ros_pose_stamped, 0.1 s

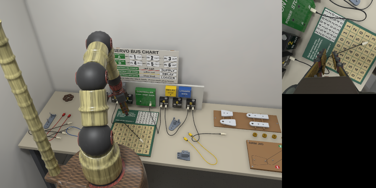R 621 118 104, 9 -15 -98, -83 -56 0, 21. Base. Camera -543 -373 1264, 74 24 -63, 27 -96 -5
pose: {position: {x: 0.6210, y: 0.1178, z: 0.1041}, orientation: {x: 0.879, y: -0.468, z: 0.077, w: 0.043}}
gripper: {position: 0.0209}
base: {forward: 0.0000, left: 0.0000, turn_left: 0.000}

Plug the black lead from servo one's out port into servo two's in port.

pose: {position: {x: 0.6064, y: 0.1044, z: 0.1044}, orientation: {x: 0.838, y: -0.539, z: 0.073, w: 0.050}}
